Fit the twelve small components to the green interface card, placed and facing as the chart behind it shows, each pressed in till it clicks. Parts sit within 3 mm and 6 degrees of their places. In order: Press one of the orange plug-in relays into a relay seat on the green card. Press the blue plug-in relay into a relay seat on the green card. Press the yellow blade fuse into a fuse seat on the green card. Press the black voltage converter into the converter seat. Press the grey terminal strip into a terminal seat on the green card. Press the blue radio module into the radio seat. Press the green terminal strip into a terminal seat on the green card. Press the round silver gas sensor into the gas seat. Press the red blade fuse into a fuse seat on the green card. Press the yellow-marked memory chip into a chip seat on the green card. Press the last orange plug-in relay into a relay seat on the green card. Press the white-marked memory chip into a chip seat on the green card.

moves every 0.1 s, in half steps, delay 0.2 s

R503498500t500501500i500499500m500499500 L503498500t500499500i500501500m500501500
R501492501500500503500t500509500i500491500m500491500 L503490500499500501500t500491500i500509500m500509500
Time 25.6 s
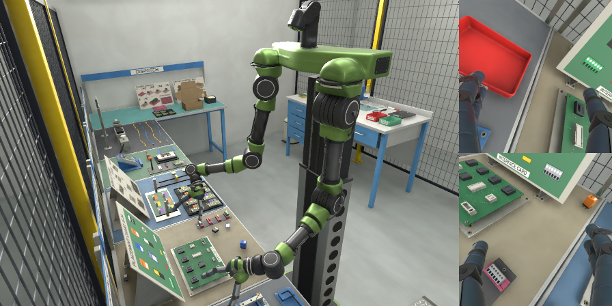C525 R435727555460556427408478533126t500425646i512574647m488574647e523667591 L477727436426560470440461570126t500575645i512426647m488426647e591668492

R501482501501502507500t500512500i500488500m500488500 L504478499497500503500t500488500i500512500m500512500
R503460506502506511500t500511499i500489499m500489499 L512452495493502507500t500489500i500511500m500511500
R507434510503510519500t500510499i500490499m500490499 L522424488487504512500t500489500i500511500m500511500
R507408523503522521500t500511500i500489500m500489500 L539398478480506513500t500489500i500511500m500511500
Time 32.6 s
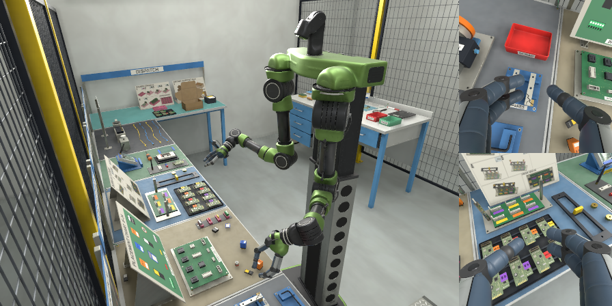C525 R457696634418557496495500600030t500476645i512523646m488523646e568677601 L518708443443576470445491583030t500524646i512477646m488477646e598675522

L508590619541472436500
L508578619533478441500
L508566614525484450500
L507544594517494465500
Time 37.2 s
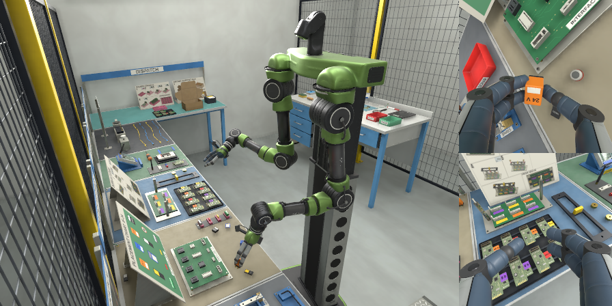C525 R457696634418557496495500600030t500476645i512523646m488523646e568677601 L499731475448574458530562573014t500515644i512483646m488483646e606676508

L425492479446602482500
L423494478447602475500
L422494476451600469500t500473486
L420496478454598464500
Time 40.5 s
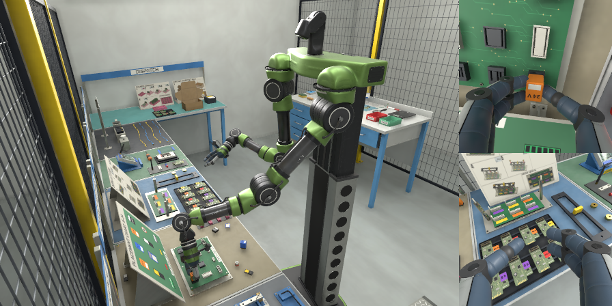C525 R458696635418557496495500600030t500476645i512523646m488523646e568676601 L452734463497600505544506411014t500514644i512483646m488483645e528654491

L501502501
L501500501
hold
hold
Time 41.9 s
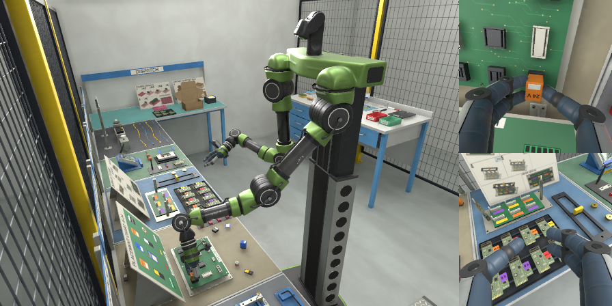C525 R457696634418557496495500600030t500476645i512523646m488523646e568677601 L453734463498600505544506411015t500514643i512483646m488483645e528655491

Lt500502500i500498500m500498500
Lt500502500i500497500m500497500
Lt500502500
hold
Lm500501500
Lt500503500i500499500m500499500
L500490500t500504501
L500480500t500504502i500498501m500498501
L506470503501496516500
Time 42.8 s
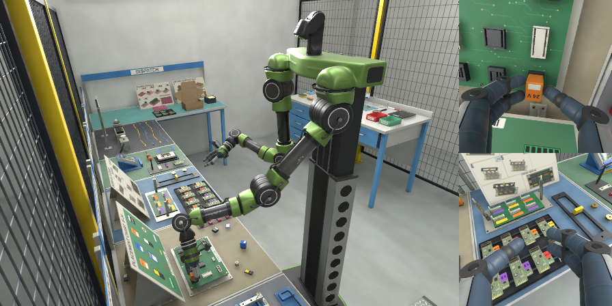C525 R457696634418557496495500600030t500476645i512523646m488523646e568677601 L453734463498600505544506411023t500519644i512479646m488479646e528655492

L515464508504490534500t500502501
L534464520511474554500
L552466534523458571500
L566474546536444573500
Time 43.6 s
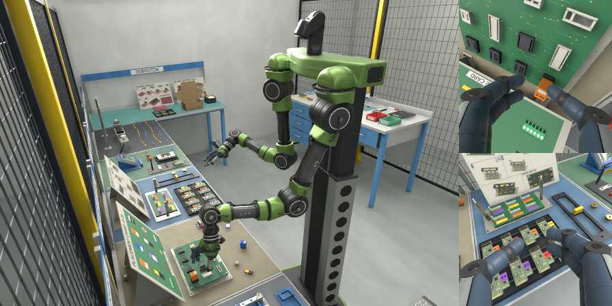C525 R457695634418557496495500600030t500476645i512523646m488523646e568677601 L460726470453587512557541429029t500524646i512477647m488477647e560673496

L579502566574424528500
L580504568577426519500
L580506568579426510500
L580508568581428503500
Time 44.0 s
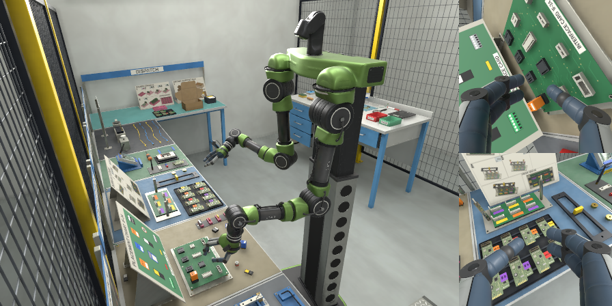C525 R457696634418557496495500600030t500476645i512523646m488523646e568677601 L472725480427567515563574476029t500524646i512477647m488477647e583677502

L579508569582430496500
L579510569583432490500
L577512568583434484500
L577514568583436476500
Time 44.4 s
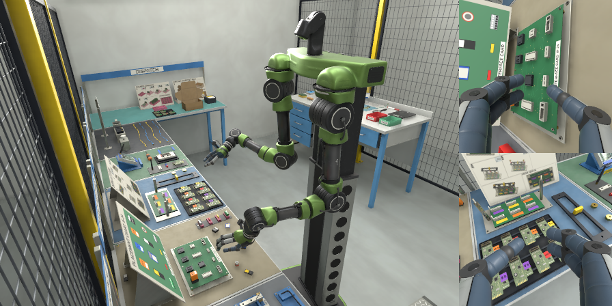C525 R457696634418557496495500600030t500476645i512523646m488523646e568677601 L484726491419558511558574535029t500524646i512477647m488477647e600677507

L576516569582438472500
L572518565578446470500
L565520560570454470500
L553518547554468476500
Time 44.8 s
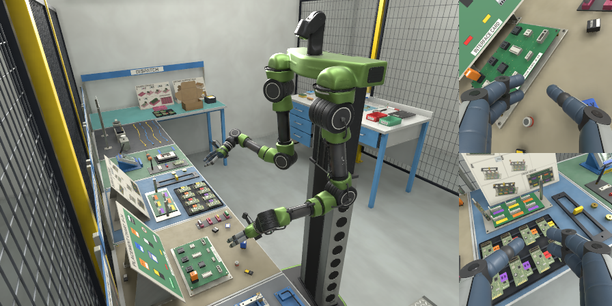C525 R457696634418557496495500600030t500476645i512523646m488523646e568677601 L496728502423563509542541581029t500524646i512477647m488477647e612674512

L539516535536478481500
L523510520522488488500
L512506511
hold
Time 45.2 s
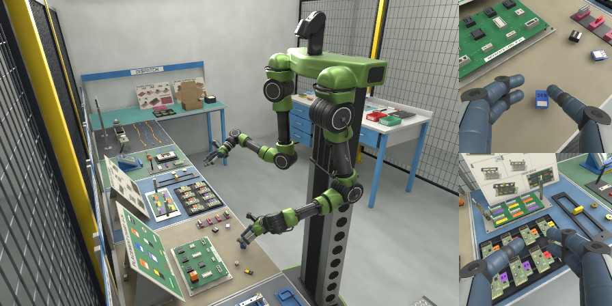C525 R457696635418557496495500600030t500476645i512523646m488523646e568677601 L505731510430570514526506596029t500524646i512477647m488477647e619672514

hold
hold
L501508499
L501516499
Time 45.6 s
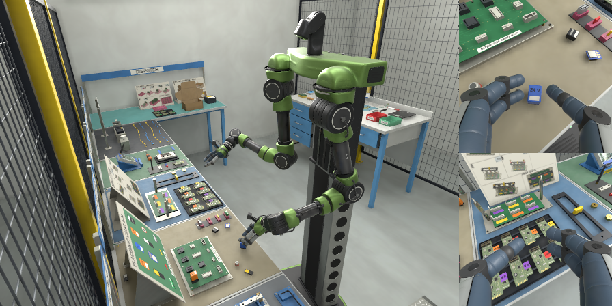C525 R457696634418557496495500600030t500476645i512523646m488523646e568677601 L506732512431571516523501597029t500524646i512477647m488477647e619672515

L501528499
L503534500
L503538500
L501536501
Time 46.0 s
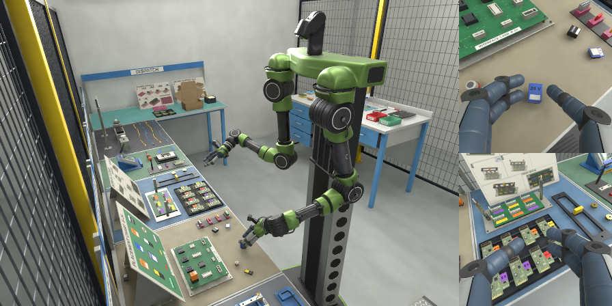C525 R457696635418557496495500600030t500476645i512523646m488523646e568677601 L506735512431571516524501597029t500524646i512477647m488477647e619672514

L500528500
L503520500
L501510499
hold
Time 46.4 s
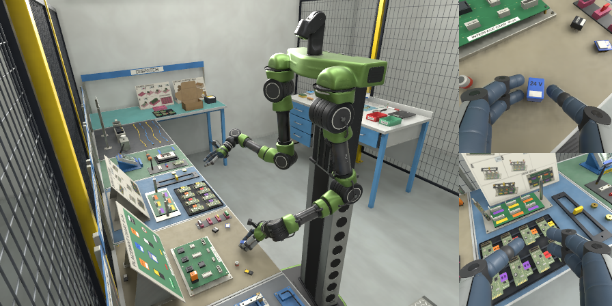C525 R457696634418557496495500600030t500476645i512523646m488523646e568677601 L506740512431571516524501597029t500524646i512477647m488477647e617672514

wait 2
Lt500495500i500506500m500505500
hold
Lt500495500i500506500m500505500
Lt500495500i500506500m500505500
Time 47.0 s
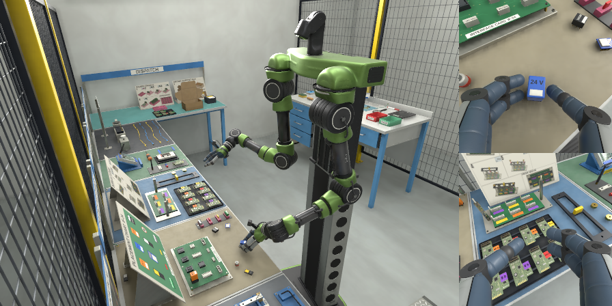C525 R457696634418557496495500600030t500476645i512523646m488523646e568677601 L506741512431571516524501597027t500523646i512478647m488478647e617673514

Lt500494500i500506500m500505500
Lt500498499i500502499m500501500
Lt500487494i500510495m500509496
Lt500476488i500519491m500518492
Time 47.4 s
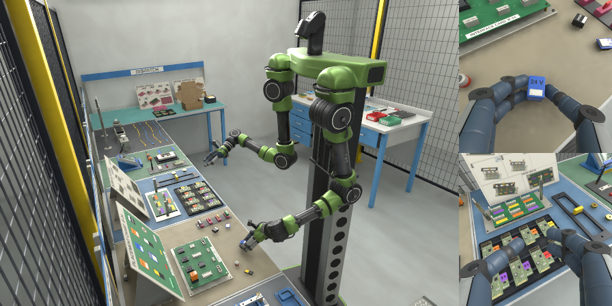C525 R457696634418557496495500600030t500476645i512523646m488523646e568677601 L506741512431571516524501597018t500518646i512483648m488483647e617673514

Lt500470483i500525488m500524489
hold
L499492499499500501500i500525488m500524489
L494478497497498503500t500473485
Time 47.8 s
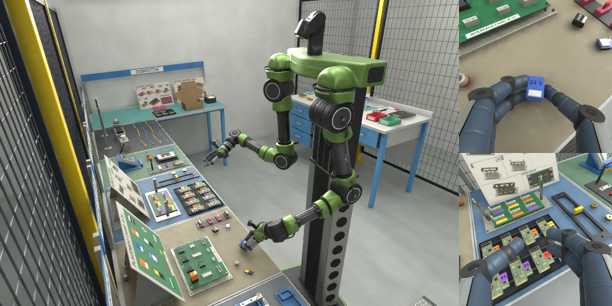C525 R457696634418557496495500600030t500476645i512523646m488523646e568677601 L506741512431571516524501597015t500516644i512484647m488484646e617673514

L470462484493490504500
L431450463488476505500
L394448442487462506500
L369454430488452505500
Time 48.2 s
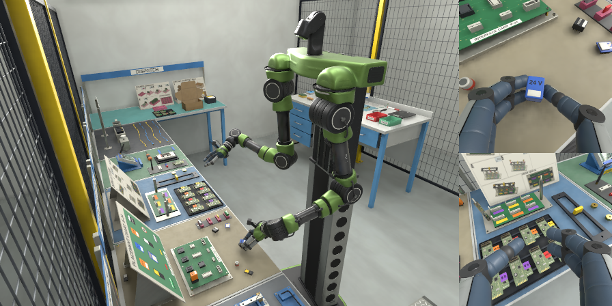C525 R457696634418557496495500600030t500476645i512523646m488523646e568677601 L505739511431571514522503597014t500515644i512484647m488484646e617672514

L358464423493448504500
L354474422497446503500
L354482419501444504500
L352488420504444504500
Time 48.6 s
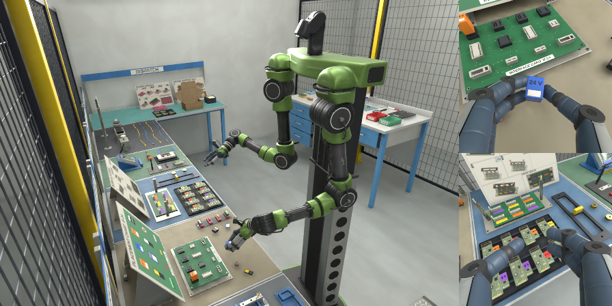C525 R457696634418557496495500600030t500476645i512523646m488523646e568677601 L486731500428569493499510600014t500515644i512484647m488484646e608675509

L359496422506448503500
L369504430508454500500
L393510441507462499500
L423512456506472497500
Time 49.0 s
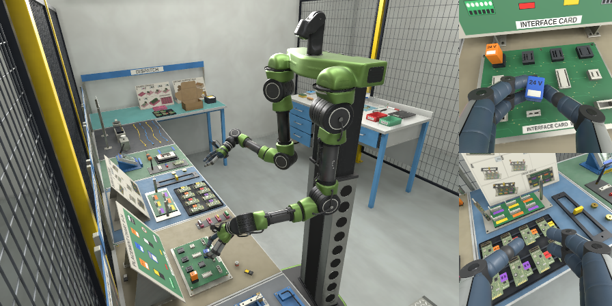C525 R457696634418557496495500600030t500476645i512523646m488523646e568677601 L463730487433569473470508595014t500515644i512484647m488484646e589678503

L453510472
L479506486501492499500
hold
hold
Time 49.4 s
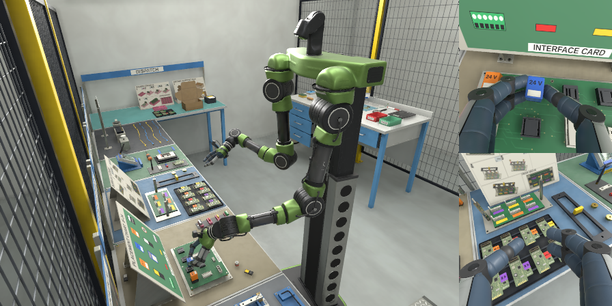C525 R457696634418557496495500600030t500476645i512523646m488523646e568677601 L448732479439570464454505588014t500515644i512484647m488484646e574676500

hold
Lt500473486i500526488m500525488
hold
L500500500
